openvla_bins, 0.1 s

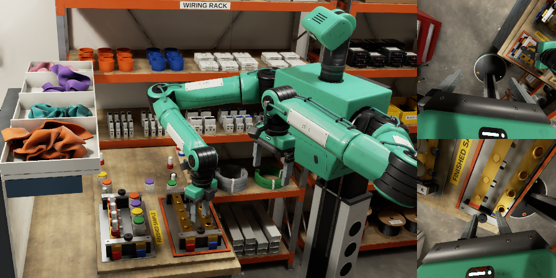R -30 249 1596, -6 90 42, 63 -29 72, 42. L 171 89 1338, -6 90 43, -55 -39 74, 110. Base. Camera 1039, 6 -90 -43

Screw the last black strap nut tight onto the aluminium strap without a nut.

123 120 144 129 120 125 97 128 128 128 128 128 128 255 128 128 128
